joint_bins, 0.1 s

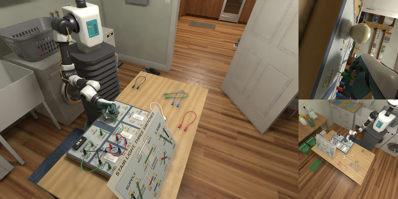R joints 2 14 104 26 -38 -84, 552 -303 73, 77 -43 -47, 49 87 0, 1, tips 17 35 107, 19 57 108, 6 45 63, -10 43 56, -22 41 51. Torso joints 445. Base. Camera 1116 -679 830, -45 58 -67, 77 63 3

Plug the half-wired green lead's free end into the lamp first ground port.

128 128 127 128 129 127 1 128 128 128 128 129 128 128 128 128 128 128 128 128 128 128 128 128 128 128
